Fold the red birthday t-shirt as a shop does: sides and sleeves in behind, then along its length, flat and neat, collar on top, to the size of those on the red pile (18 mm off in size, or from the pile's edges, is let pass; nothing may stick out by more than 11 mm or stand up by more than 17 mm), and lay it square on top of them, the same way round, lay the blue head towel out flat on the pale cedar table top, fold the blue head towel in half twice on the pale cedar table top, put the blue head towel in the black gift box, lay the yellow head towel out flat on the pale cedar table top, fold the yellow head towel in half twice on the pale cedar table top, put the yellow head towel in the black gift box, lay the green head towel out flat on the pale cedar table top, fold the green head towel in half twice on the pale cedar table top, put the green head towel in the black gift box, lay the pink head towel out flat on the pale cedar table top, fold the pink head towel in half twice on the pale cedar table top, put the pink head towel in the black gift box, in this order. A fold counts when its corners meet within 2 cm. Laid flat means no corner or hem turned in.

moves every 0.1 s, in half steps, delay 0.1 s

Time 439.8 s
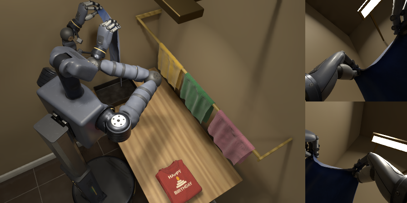C555 R462672480552508585498401511000t516543623i521556626m504555625r488550622l472551609e510726441 L440675520582503557495600501000t514461625i521450625m504452626r488453622l472451609e386776499

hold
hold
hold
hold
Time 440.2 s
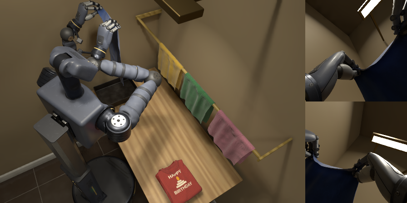C555 R462672480552508585498401511000t516543623i521556626m504555625r488550622l472551609e510726441 L440675520582503557495600501000t514461625i521450625m504452626r488453622l472451609e386776499

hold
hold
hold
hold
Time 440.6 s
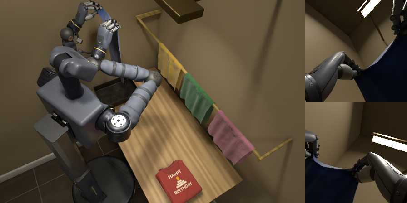C555 R462672480552508585498401511000t516543623i521556626m504555625r488550622l472551609e510726441 L440675520582503557495600501000t514461625i521450625m504452626r488453622l472451609e386776499

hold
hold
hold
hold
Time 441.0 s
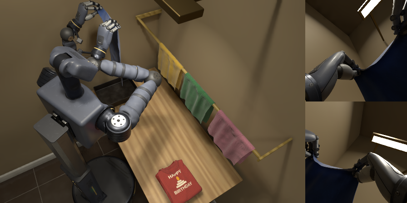C555 R462672480552508585498401511000t516543623i521556626m504555625r488550622l472551609e510726441 L440675520582503557495600501000t514461625i521450625m504452626r488453622l472451609e386776499

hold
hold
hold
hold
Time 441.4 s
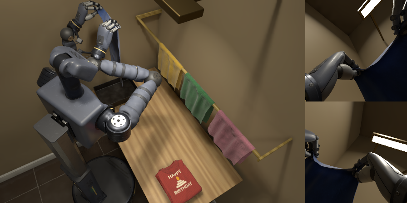C555 R462672480552508585498401511000t516543623i521556626m504555625r488550622l472551609e510726441 L440675520582503557495600501000t514461625i521450625m504452626r488453622l472451609e386776499

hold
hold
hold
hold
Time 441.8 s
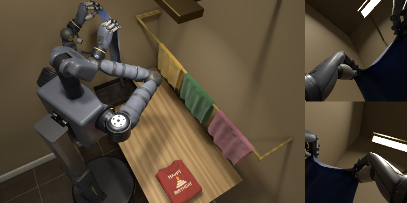C555 R462672480552508585498401511000t516543623i521556626m504555625r488550622l472551609e510726441 L440675520582503557495600501000t514461625i521450625m504452626r488453622l472451609e386776499

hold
B500500497
B500500488
B500500476
